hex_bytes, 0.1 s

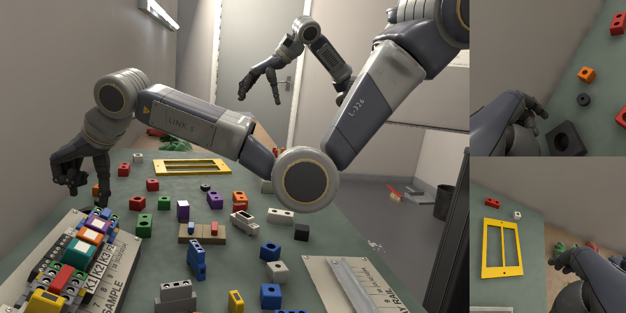R 84 105 1025, 0 100 0, -94 0 35, 96, tips 15 -12 123, 21 106 124, 4 106 125, -13 107 122, -28 104 102. L -259 267 585, 0 100 0, 88 0 -47, 44, tips 15 -7 125, 15 -87 126, 6 -44 74, -10 -40 66, -22 -39 60. Base. Camera 1179, 2 28 96, 100 -8 0

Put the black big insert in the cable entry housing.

8008008008008008000008008008008008008008008008008008008008008008007FB8068677FE8007F289E8007E1803800812801800800800800800800800800800800800800
